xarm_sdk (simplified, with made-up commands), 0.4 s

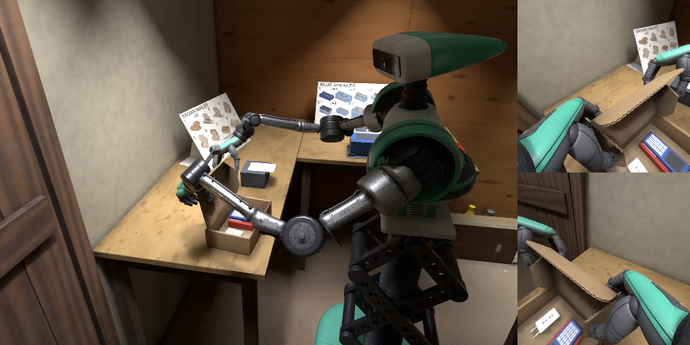R 612 -50 979, -16 47 -87, 96 27 -3, 40, tips 13 8 124, 21 66 125, 4 59 126, -12 59 122, -27 65 109. L 619 125 979, -18 -46 -87, -94 34 2, 43, tips 13 -7 124, 21 -66 126, 4 -64 126, -12 -60 122, -27 -62 109. Base. Camera 160 996 1572, 26 -85 -46, -96 -29 -1
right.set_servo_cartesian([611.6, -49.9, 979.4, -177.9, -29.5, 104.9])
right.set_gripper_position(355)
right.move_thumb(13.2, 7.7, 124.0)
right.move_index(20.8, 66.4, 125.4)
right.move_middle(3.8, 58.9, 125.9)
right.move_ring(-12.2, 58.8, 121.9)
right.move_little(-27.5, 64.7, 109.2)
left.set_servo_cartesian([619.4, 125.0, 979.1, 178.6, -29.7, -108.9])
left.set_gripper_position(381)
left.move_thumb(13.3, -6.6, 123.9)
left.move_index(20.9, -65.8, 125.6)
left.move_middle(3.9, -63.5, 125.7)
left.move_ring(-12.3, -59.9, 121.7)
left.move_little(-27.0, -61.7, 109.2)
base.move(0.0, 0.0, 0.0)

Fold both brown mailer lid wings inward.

right.set_servo_cartesian([616.0, -53.0, 977.7, -177.3, -29.6, 101.9])
right.set_gripper_position(0)
right.move_thumb(16.7, 48.0, 114.9)
right.move_index(20.0, 44.8, 117.6)
right.move_middle(4.9, 46.7, 119.1)
right.move_ring(-12.2, 56.7, 121.9)
right.move_little(-27.4, 58.4, 109.1)
left.set_servo_cartesian([623.8, 126.9, 977.3, 178.0, -29.6, -106.4])
left.set_gripper_position(342)
left.move_thumb(14.7, -8.0, 124.0)
left.move_index(20.9, -66.5, 125.6)
left.move_middle(3.8, -56.2, 125.7)
left.move_ring(-12.3, -51.9, 121.7)
left.move_little(-27.1, -53.6, 109.3)
base.move(0.1, 0.2, 0.0)
